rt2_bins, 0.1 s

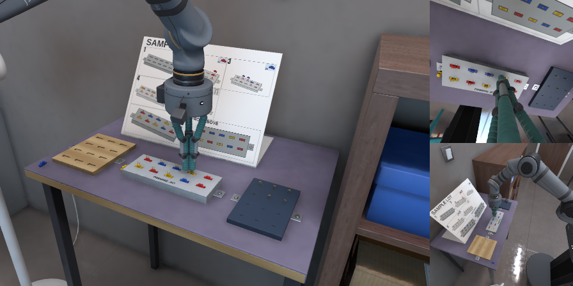R 649 -107 44, 1 0 -100, 87 -50 1, 2. Base. Camera 84 -426 441, 81 36 -46, 43 -90 4

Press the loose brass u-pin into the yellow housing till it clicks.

0 128 128 126 128 128 128 255 128 128 128
